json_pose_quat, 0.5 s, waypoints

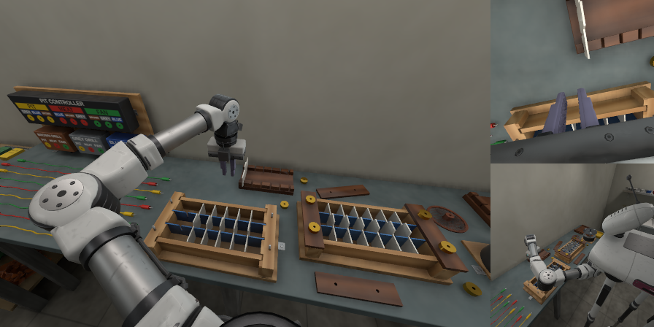R 714 163 988, -1 0 -100, 2 -100 0, 18. Base. Camera 254 16 1409, 77 15 -63, 19 -98 0
{"arm": {"position": [0.714, 0.163, 0.988], "rotation": [0.000, 1.000, 0.011, -0.004], "gripper": 0.018}, "base": [0.000, 0.000, 0.000]}

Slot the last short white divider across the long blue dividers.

{"arm": {"position": [0.820, 0.125, 0.984], "rotation": [-0.001, 1.000, 0.011, 0.000]}}
